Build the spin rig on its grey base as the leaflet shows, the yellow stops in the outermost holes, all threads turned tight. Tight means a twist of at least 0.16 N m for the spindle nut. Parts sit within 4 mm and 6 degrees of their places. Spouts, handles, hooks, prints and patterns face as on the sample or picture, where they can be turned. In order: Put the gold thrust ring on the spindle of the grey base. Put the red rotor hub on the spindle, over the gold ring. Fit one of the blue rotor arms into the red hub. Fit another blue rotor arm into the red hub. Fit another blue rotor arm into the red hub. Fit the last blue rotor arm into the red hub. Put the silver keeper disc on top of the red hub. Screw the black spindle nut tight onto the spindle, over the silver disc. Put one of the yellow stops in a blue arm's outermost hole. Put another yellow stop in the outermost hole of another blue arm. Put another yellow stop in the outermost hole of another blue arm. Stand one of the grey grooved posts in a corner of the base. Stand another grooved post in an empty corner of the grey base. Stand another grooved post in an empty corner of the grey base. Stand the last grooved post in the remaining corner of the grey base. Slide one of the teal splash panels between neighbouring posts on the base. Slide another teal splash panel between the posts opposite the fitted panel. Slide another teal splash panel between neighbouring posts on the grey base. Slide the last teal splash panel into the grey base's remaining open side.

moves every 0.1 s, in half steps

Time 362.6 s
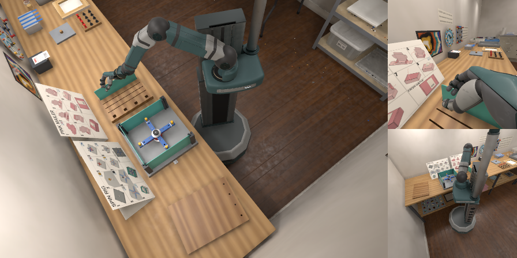C565 R347783458448572454433499574020t515529625i524564626m506564625e452680456

R518514605492524508500
R513520577495518505500
R508522545497510503500
R503516520
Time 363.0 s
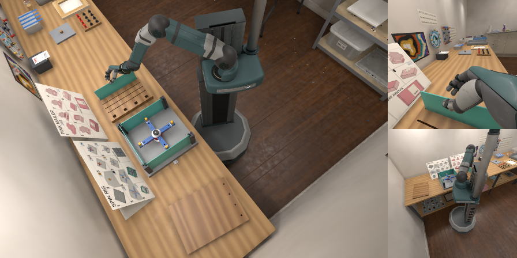C565 R349787472441569457441500581020t515529625i524564626m506564625e451683463

hold
hold
hold
R496510507501500498500
R492524510
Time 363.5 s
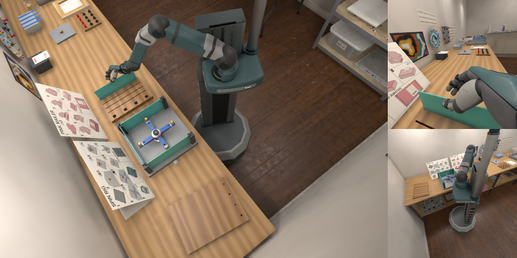C565 R348788473441569458442500581020t515529625i524564626m506564625e451684464

R494534508501500498500
R497536503
R502532499
R500522500t500506500i500494500m500495500
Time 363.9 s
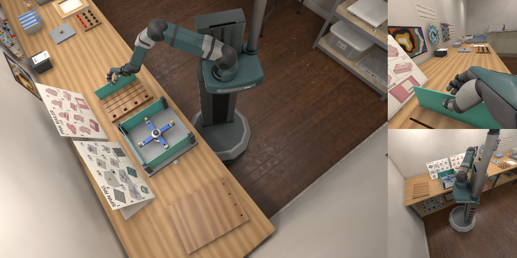C565 R348795474442570458442500581020t515529625i524564626m506564625e448690465

R500512500
Rt500506500i500494500m500495500
Rt500506500i500494500m500495500
Rt500505500i500494500m500495500
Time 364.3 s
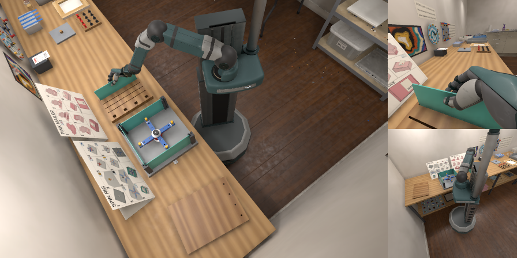C565 R348797474442570458442500581008t515535625i524558626m506559625e448691465

Rt500505500i500493500m500495500
Rt500501500m500495500
Rt500506498i499496498m500499499
R500502500t501514495i498493497m500497497
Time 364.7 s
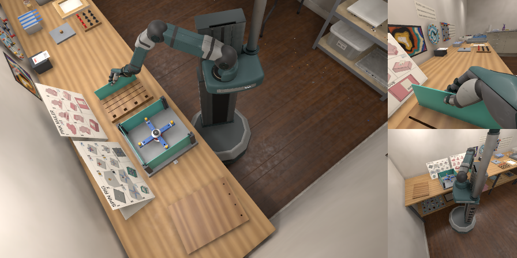C565 R348797474442570458442500581000t515538625i525553626m506553625e448691465

Rt502522491i497491496m500494496
Rt502523491i497489495m499492496
R500498500i496488495
R500486500t502521491
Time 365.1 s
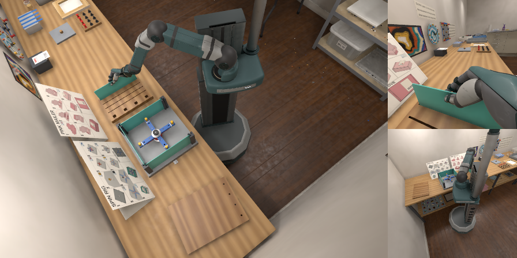C565 R348797474442570458442500581000t516541624i524553626m506553624e448691465

R501468502
R500440500
R500418500
R500396500
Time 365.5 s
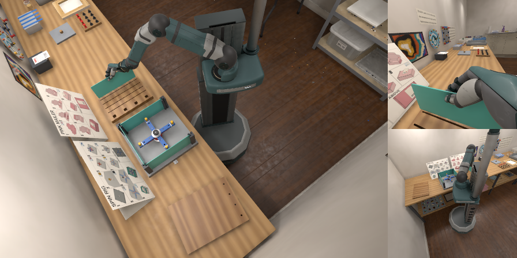C565 R348783475442570458442500581000t515541624i523553626m505553625e452683464

R500388500
R501408498
R501436498
R499468498
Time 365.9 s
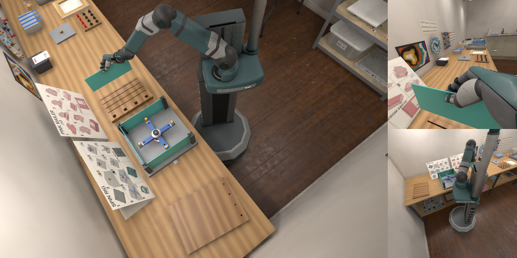C565 R348765475442570458442500581000t515541624i523553626m505553625e459670462

hold
hold
hold
hold
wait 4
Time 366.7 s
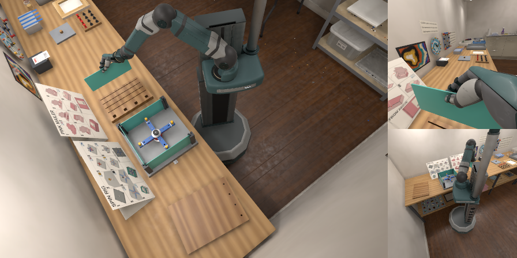C565 R348765474442570458442500581000t515541624i523553626m505553625e460670462

B498500502
B493500509
R500500500 B486500520
R500500500 B479499530
